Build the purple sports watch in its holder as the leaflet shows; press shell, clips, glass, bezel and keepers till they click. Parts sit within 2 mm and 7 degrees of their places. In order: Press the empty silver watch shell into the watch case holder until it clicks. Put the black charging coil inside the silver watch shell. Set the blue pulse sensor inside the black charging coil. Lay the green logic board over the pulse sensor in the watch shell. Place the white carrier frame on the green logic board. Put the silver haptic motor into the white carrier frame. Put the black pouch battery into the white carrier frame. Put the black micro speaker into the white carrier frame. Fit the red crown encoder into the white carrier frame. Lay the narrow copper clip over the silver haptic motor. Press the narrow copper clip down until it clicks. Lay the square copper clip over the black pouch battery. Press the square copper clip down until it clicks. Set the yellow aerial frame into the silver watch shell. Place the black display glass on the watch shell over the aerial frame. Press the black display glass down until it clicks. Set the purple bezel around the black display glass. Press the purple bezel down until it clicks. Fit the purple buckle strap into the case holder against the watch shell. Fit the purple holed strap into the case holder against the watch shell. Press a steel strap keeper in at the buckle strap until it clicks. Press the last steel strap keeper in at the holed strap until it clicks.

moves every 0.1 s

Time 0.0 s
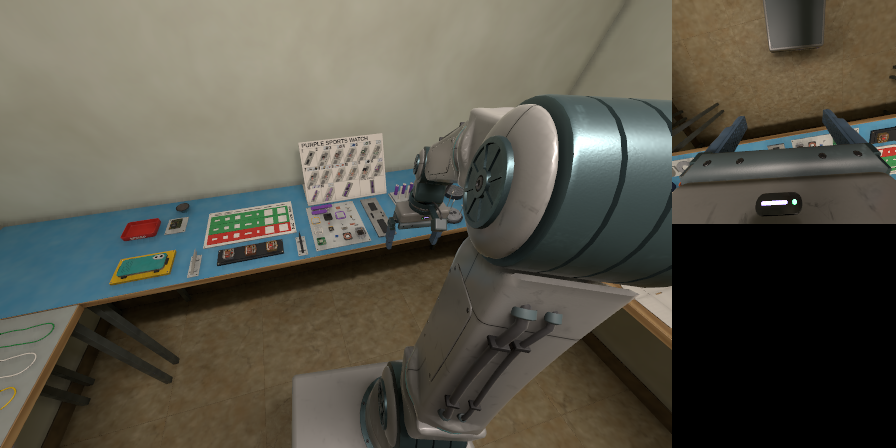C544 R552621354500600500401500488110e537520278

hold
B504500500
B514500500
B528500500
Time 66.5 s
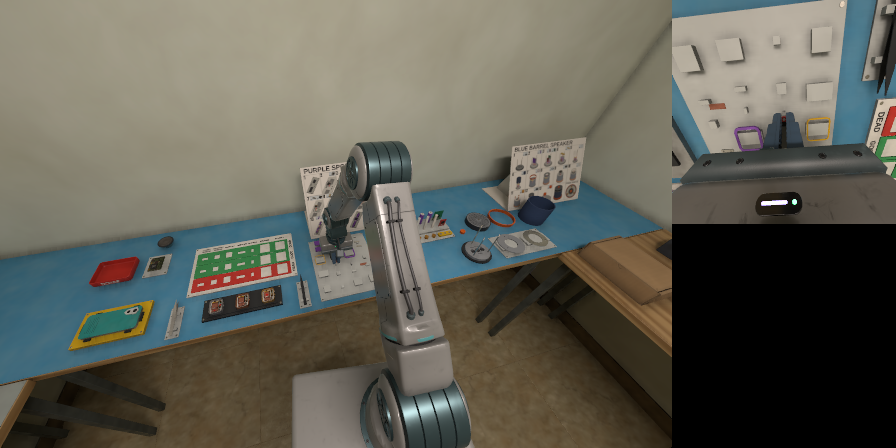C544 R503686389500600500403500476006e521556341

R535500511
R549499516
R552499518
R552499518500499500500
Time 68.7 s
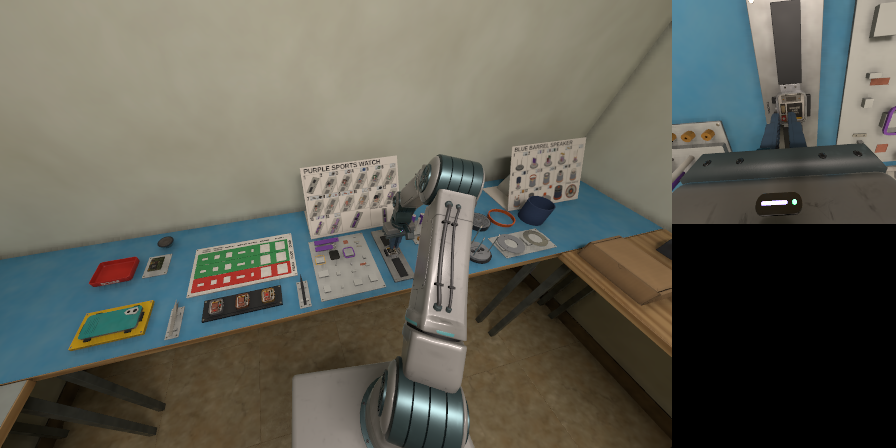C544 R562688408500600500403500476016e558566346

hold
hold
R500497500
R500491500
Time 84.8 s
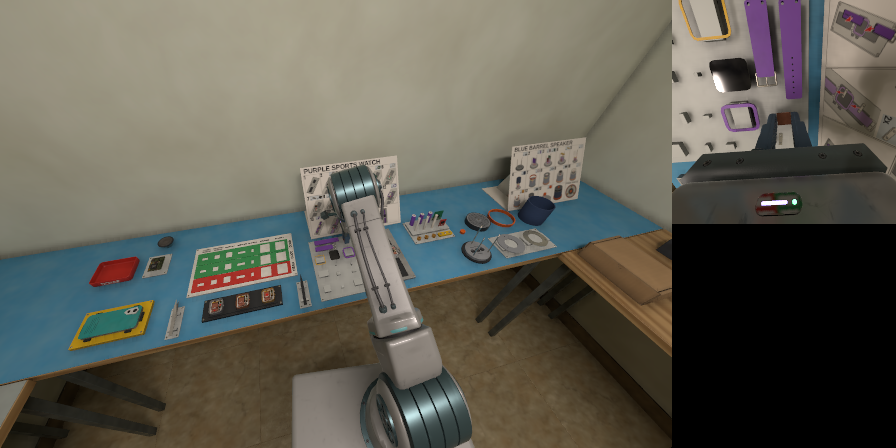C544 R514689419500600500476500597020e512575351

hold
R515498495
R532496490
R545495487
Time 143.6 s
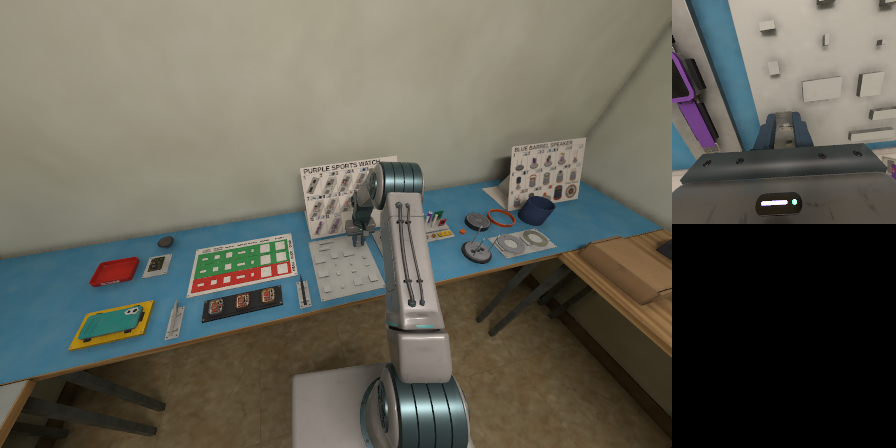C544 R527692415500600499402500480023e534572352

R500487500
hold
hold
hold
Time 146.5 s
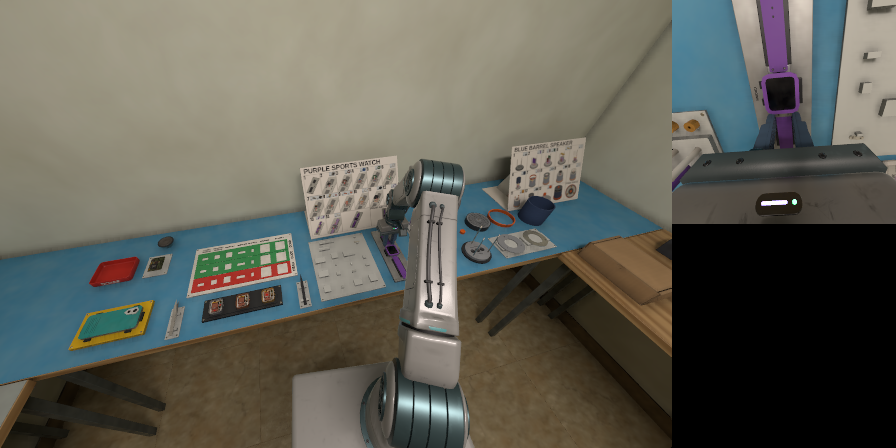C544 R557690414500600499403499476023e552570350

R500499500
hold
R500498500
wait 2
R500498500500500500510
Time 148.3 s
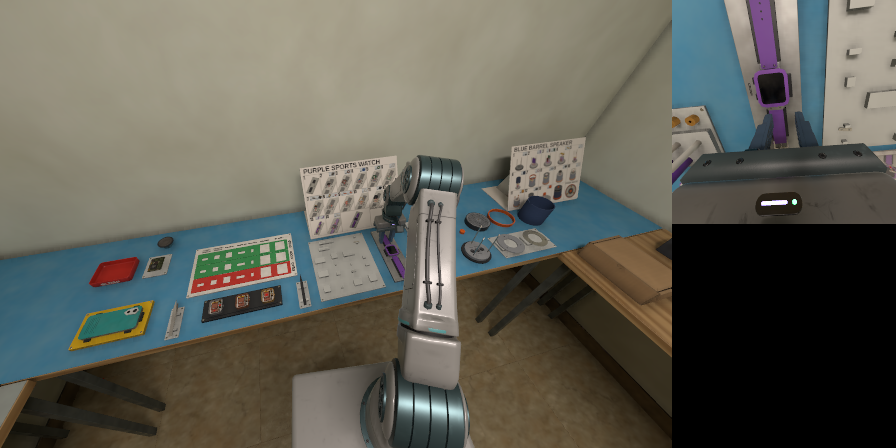C544 R552685414499600499402499478031e548567349

R458503505500505500500
R457504505500505500500
R457507505500505500500
R459507504500504500500
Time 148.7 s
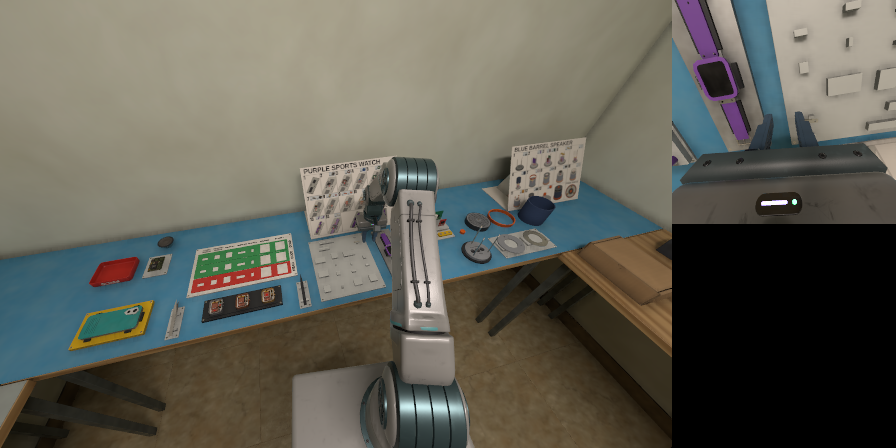C544 R535687416500600499401500485031e538569351

R466506503500504500500
R480503502
hold
R500500500
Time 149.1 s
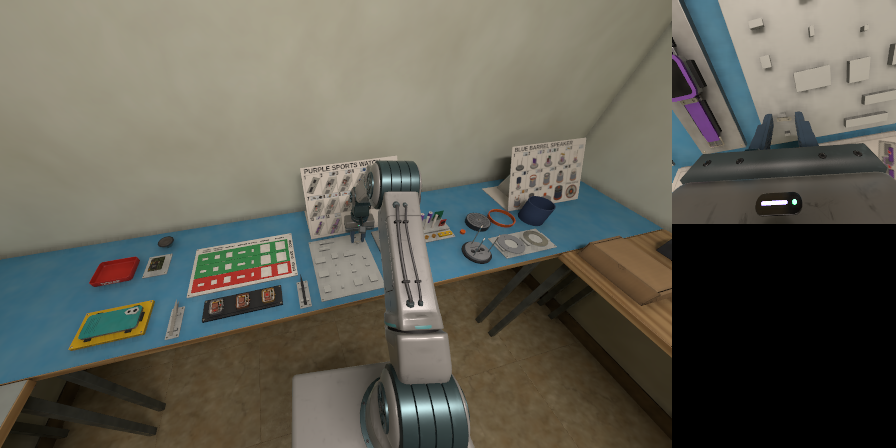C544 R526689417500600499401500488031e532571352

R500500500
hold
R500506500
R501511500
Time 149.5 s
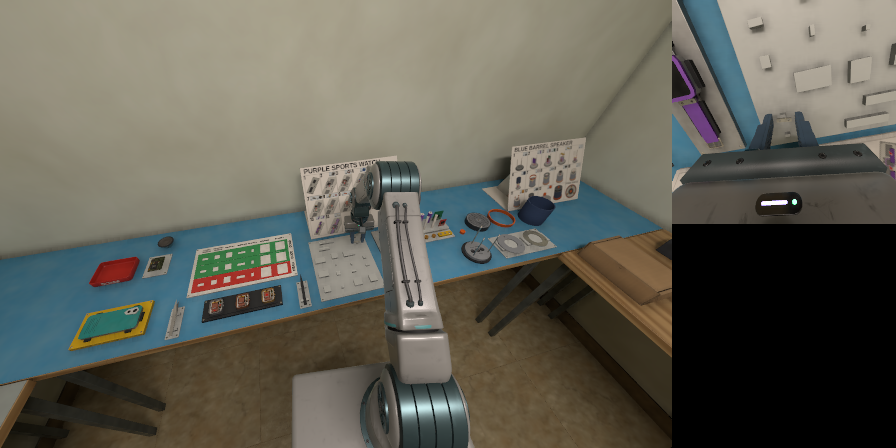C544 R525689417500600499401500488031e532572352

R501511500
R500506501
hold
hold
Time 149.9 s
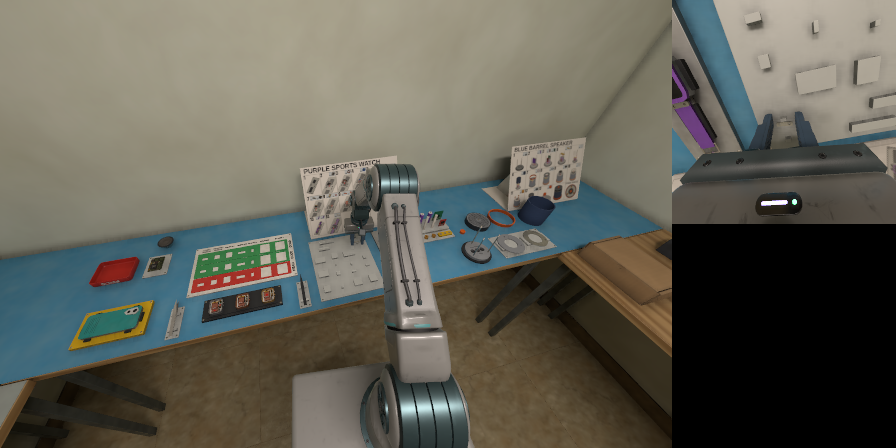C544 R525693417500600499401500488031e532574353

R500500500500500500486
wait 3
R500500500500500500494
hold
hold
R500492500
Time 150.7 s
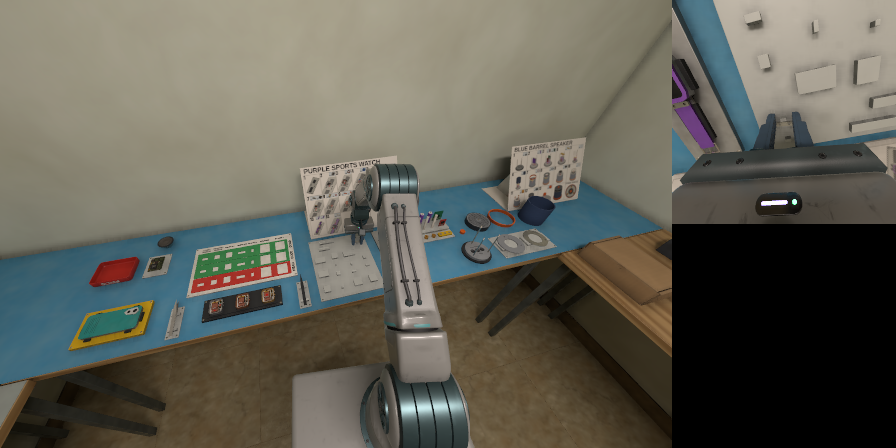C544 R525693417500600499401500488023e532574353

R500486500
R500487500
hold
hold
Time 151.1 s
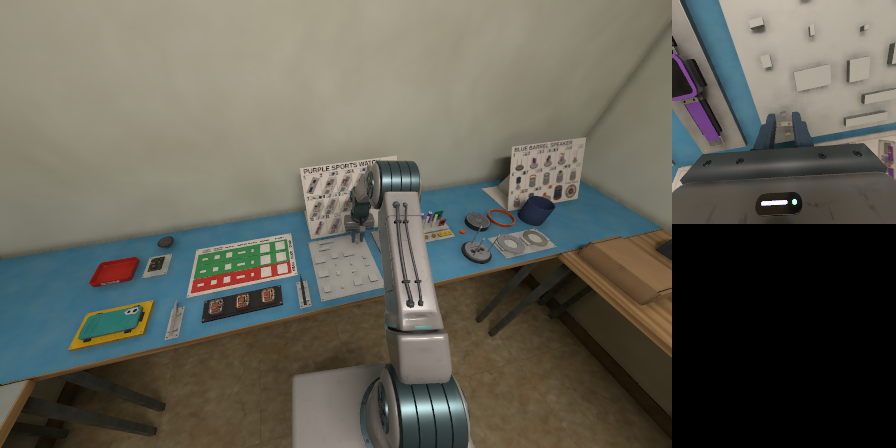C544 R525689417500600499401500488023e532571352

hold
R516498490500498500500
R532495480500497500500
R545492473501496500500
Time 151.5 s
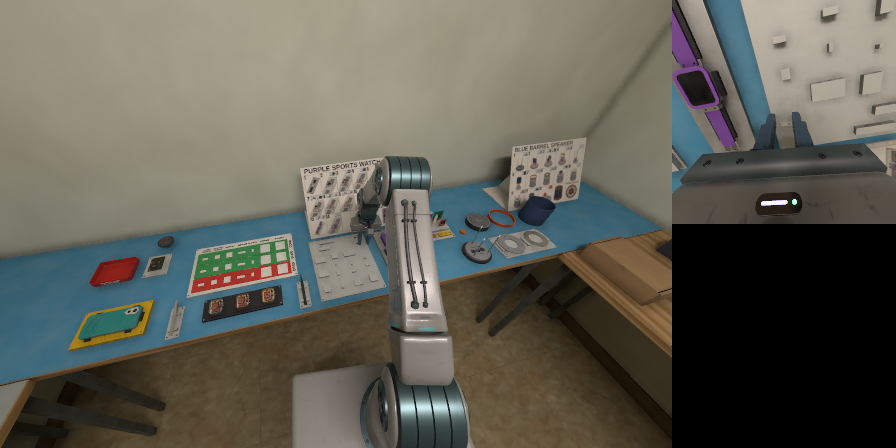C544 R534687412500600500401500486023e536568350

R548492471500495500500
R549496470500495500500
R549499470499496500500
R546502472500496500500
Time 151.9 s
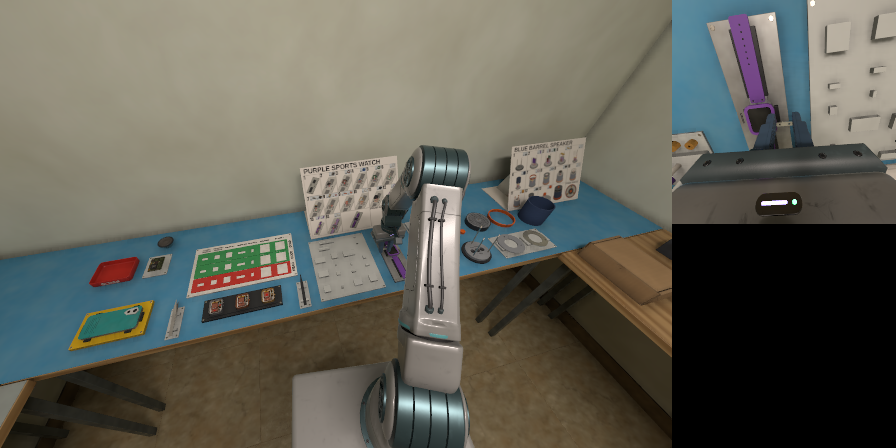C544 R553686400499600500402499479023e548560344

R540504476500496500500
R524503485500497500500
R509502494
hold
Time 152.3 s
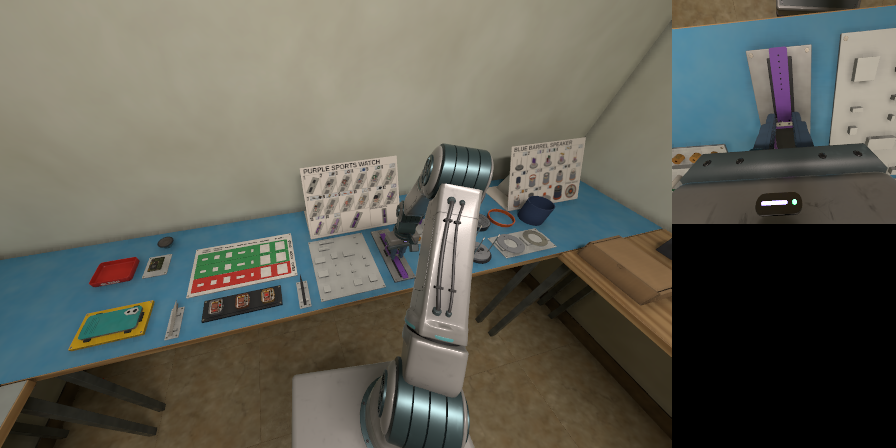C544 R562687395499600500403499476023e556558341

hold
hold
hold
R500502500
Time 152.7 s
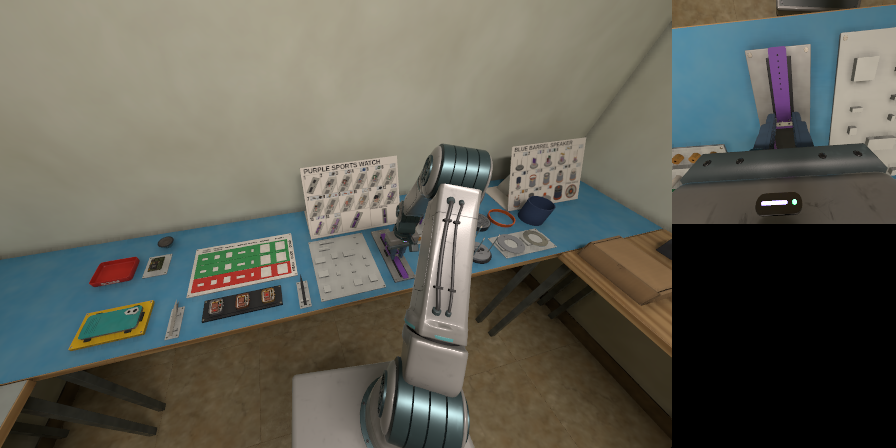C544 R562687395499600500403499476023e555558342

R500504500
R501505500
R500505500
R500505500
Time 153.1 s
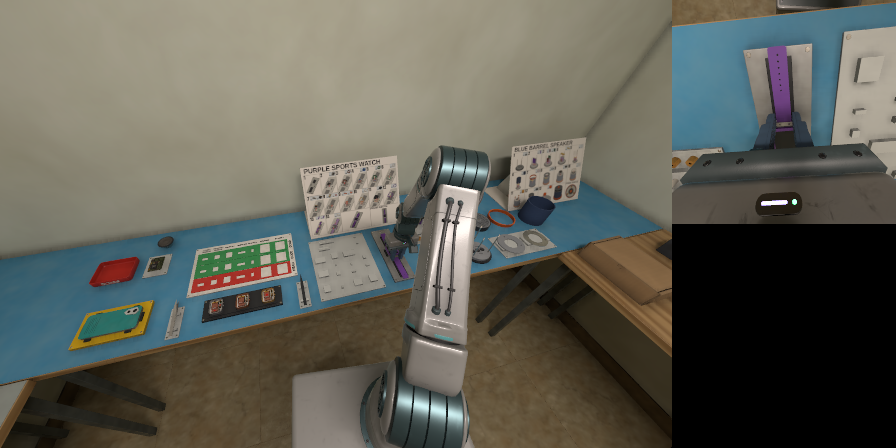C544 R562689395499600500403499476023e556559342

R500505500
R500507500
R500508500
R500508500
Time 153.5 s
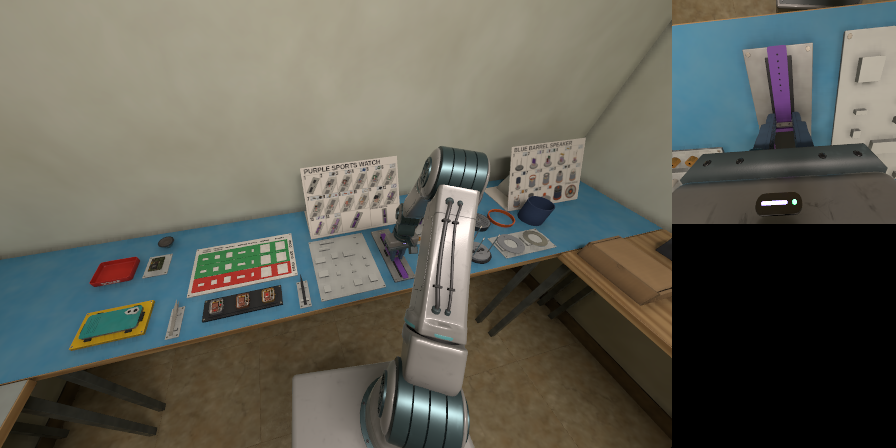C544 R562690395499600501403499476023e556560343

R500507500
R500504500
R500501500
hold
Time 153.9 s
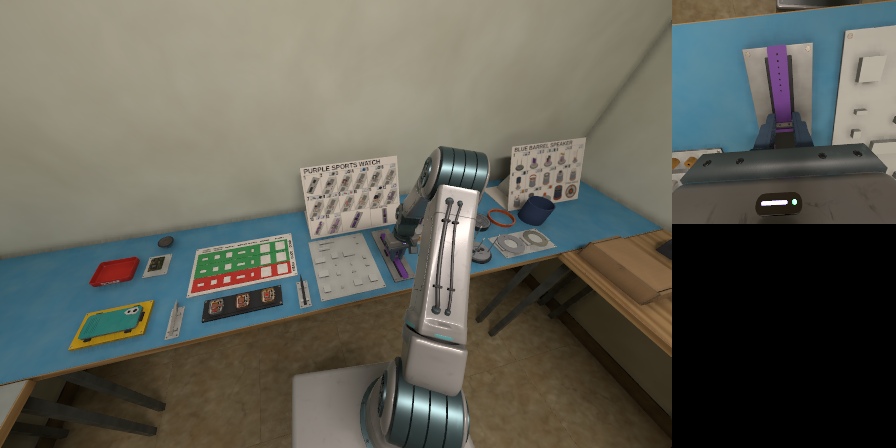C544 R562690395499600500403499476023e556560343

hold
R500500500
R500498500
hold
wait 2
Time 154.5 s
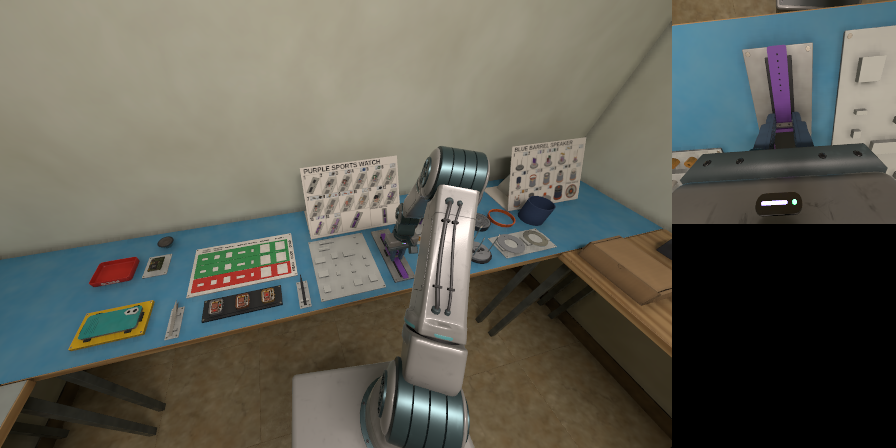C544 R562690395499600500403499476023e556560343

R500498500500500500510
R500498500500500500505
hold
hold
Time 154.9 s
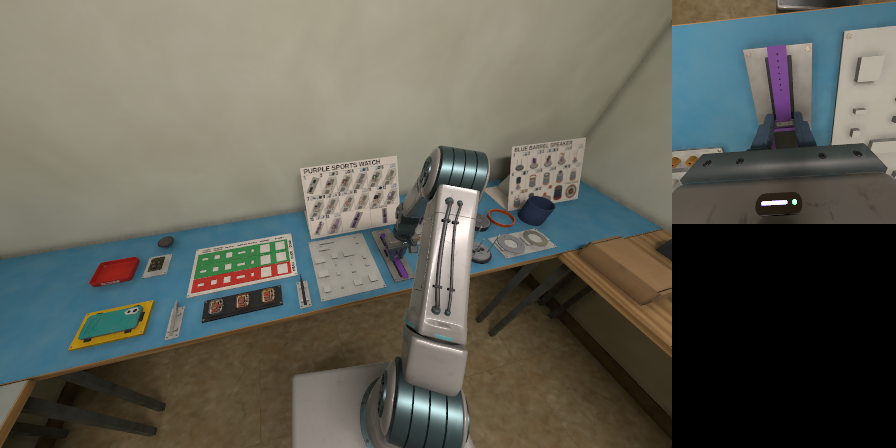C544 R562689395499600500403499476028e556560343

R500496500
R500487499
R499475503500500500540
R498464509500500500540
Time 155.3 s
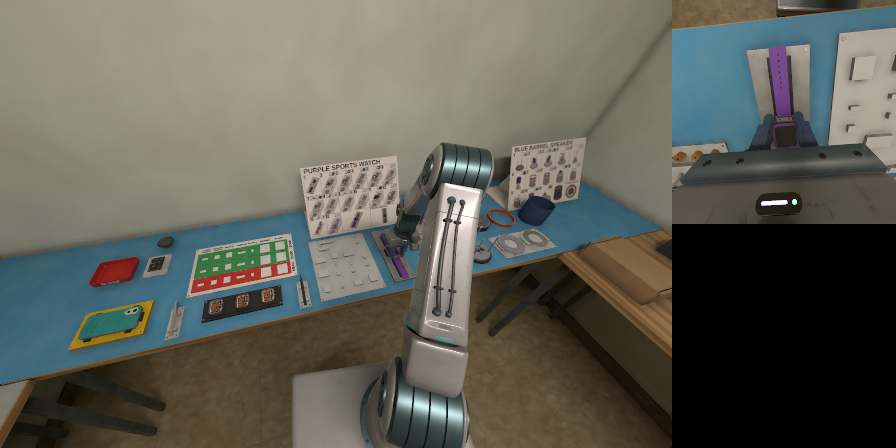C544 R562684395499600500403499476045e555557340

R496458515500500500524
R495456517
R496465513
R499481507
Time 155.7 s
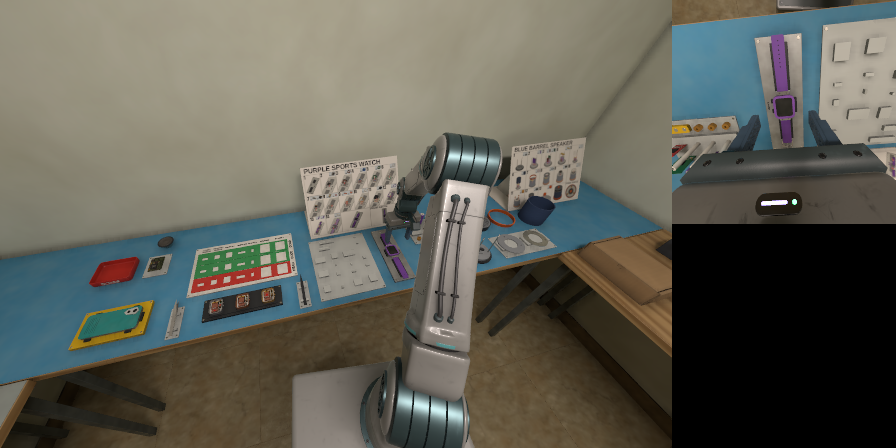C544 R560667401499600500403499476069e553550336

hold
hold
hold
hold
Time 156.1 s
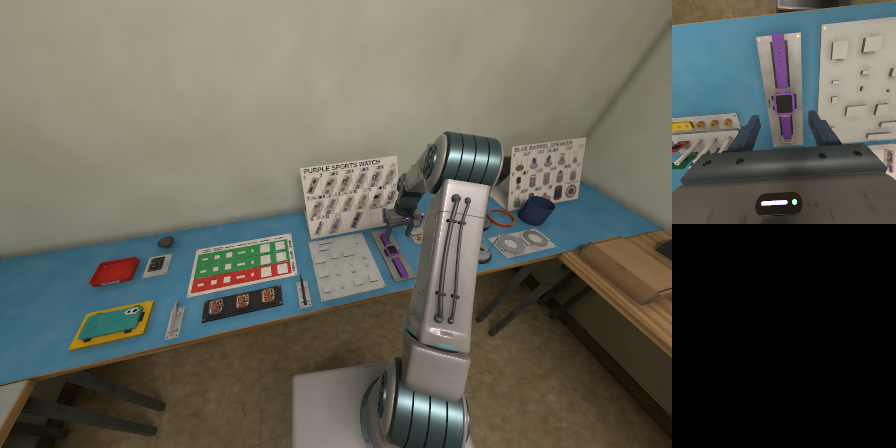C544 R560666402499600500403499476069e553550335

hold
hold
hold
hold
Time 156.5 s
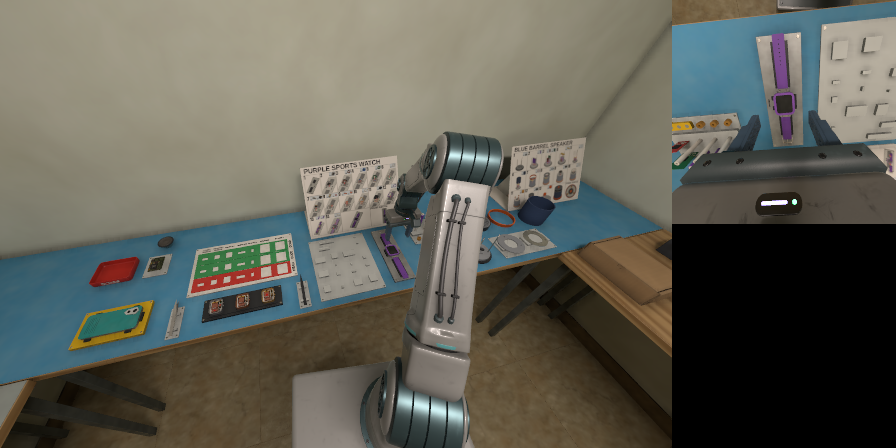C544 R560666402499600500403499476069e553550335

hold
hold
hold
hold
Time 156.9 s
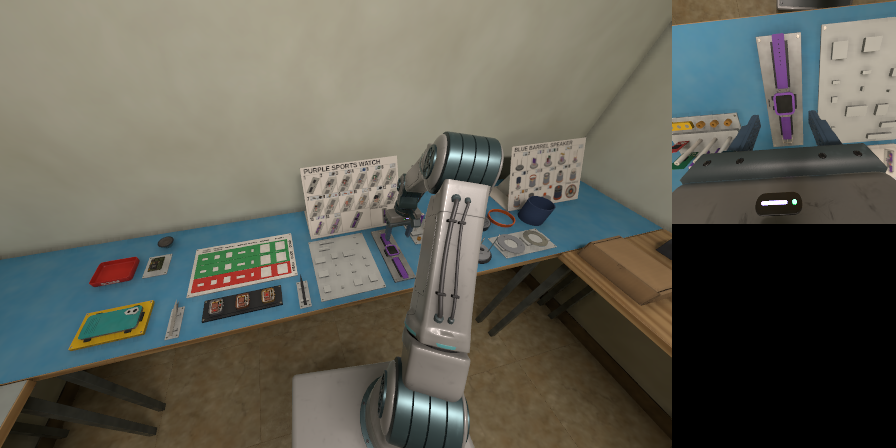C544 R560666402499600500403499476069e553550335

done
